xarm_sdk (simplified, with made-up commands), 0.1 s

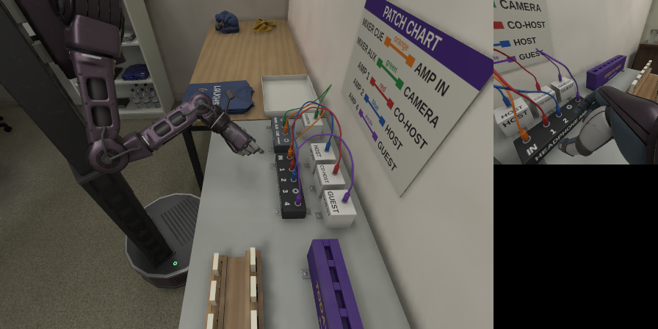R 301 -405 160, 64 -18 -74, -28 -96 -1, 28, tips 12 11 105, 13 67 105, 5 37 63, -8 34 55, -18 33 50. Base. Camera -52 -793 630, 43 54 -72, 75 -66 -4
arm.set_servo_cartesian([301.0, -405.0, 160.0, -179.6, -41.9, -16.5])
arm.set_gripper_position(293)
arm.move_thumb(12.5, 11.3, 104.5)
arm.move_index(12.9, 66.7, 105.3)
arm.move_middle(5.5, 36.7, 62.6)
arm.move_ring(-8.2, 33.9, 55.2)
arm.move_little(-18.3, 32.9, 49.7)
base.move(0.0, 0.0, 0.0)

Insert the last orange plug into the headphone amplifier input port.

finish()
